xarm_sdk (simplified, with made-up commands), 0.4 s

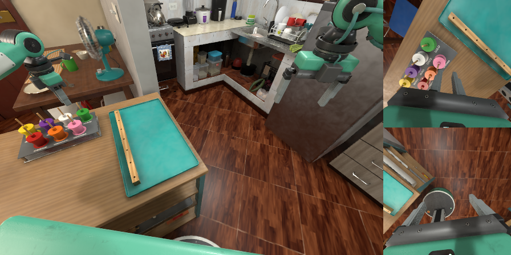R 522 -247 325, 0 0 -100, 0 -100 0, 110. L 557 575 215, -1 0 -100, -46 -89 1, 24. Base. Camera 134 11 578, 68 9 -72, 13 -99 0
right.set_servo_cartesian([521.6, -247.0, 324.9, 179.9, 0.1, 0.0])
right.set_gripper_position(850)
left.set_servo_cartesian([557.3, 574.8, 215.4, 179.7, 0.5, -27.5])
left.set_gripper_position(183)
base.move(0.0, 0.0, 0.0)

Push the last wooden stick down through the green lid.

finish()
